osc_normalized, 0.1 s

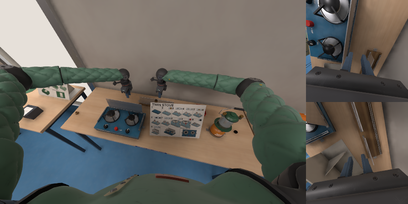R 763 -110 227, -1 0 -100, 91 -42 -1, 26. L 786 166 221, -1 0 -100, 96 -28 -1, 26. Base. Head -4 49. Camera 144 -4 859, 65 -5 -76, -7 -100 0

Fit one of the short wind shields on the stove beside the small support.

[0.066, -0.041, -0.120, 0.007, -0.003, 0.045, 0.53, 0.082, -0.131, -0.071, 0.000, 0.000, 0.000, 0.53, 0.000, 0.000, 0.000, 0.000, 0.000]
